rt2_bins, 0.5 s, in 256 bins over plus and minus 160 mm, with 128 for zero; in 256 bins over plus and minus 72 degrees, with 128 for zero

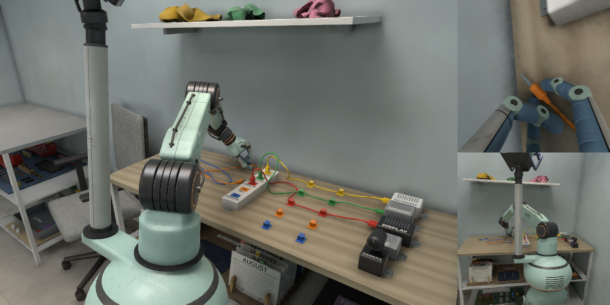R 643 224 19, 45 -41 -79, -59 52 -61, 30, tips 0 29 102, 19 10 146, -18 9 146. Base. Camera -486 -518 622, 73 57 -37, 60 -80 -3

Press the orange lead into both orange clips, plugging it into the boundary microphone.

0 128 128 128 128 128 128 241 128 128 128 113 121 122 143 120 122 128 128 128
